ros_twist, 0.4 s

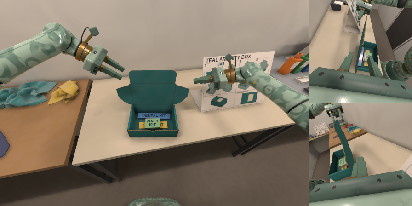R 611 -202 982, 18 93 -33, 98 -20 -1, 0. L 567 140 1060, 1 -79 -61, -100 -1 -1, 44. Base. Head 0 49. Camera 159 0 1335, 66 0 -75, 0 -100 0

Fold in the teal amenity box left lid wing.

right_twist: {linear: {x: 0.000, y: 0.000, z: 0.000}, angular: {x: 0.00, y: 0.00, z: 0.00}}
right_gripper: {position: 0.000}
left_twist: {linear: {x: -0.015, y: -0.167, z: -0.122}, angular: {x: 0.00, y: 0.00, z: -0.02}}
left_gripper: {position: 0.042}
cmd_vel: {linear: {x: 0.000, y: 0.000}, angular: {z: 0.000}}
head: {pan: 0.00, tilt: 0.00}
